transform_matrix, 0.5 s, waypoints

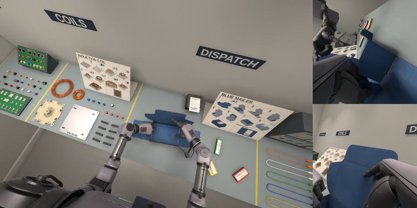R 382 -60 1019, 23 64 -73, 75 36 55, 70, tips 15 -13 123, 26 101 126, 5 44 74, -11 40 66, -27 37 60. L 357 96 895, 52 -20 -83, 3 98 -22, 0, tips 14 -43 123, 21 -54 125, 5 -55 125, -12 -43 56, -28 -40 51. Base. Camera 214 16 1788, 35 10 -93, 28 -96 0
right matrix: -0.620 0.751 0.227 0.382 0.676 0.364 0.641 -0.060 0.399 0.551 -0.733 1.019; gripper: 0.070; thumb: 0.015 -0.013 0.123; index: 0.026 0.101 0.126; middle: 0.005 0.044 0.074; ring: -0.011 0.040 0.066; little: -0.027 0.037 0.060
left matrix: -0.856 0.025 0.517 0.357 -0.093 0.975 -0.202 0.096 -0.509 -0.221 -0.832 0.895; gripper: 0.000; thumb: 0.014 -0.043 0.123; index: 0.021 -0.054 0.125; middle: 0.005 -0.055 0.125; ring: -0.012 -0.043 0.056; little: -0.028 -0.040 0.051
base: 0.000 0.000 0.000

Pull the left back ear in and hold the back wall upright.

right matrix: -0.619 0.752 0.229 0.396 0.678 0.363 0.639 -0.058 0.397 0.550 -0.734 1.016; gripper: 0.071; index: 0.027 0.107 0.123; little: -0.027 0.038 0.060
left matrix: -0.862 0.024 0.507 0.357 -0.091 0.975 -0.201 0.096 -0.499 -0.219 -0.838 0.889; thumb: 0.020 -0.071 0.109; index: 0.020 -0.037 0.118; middle: 0.005 -0.040 0.117
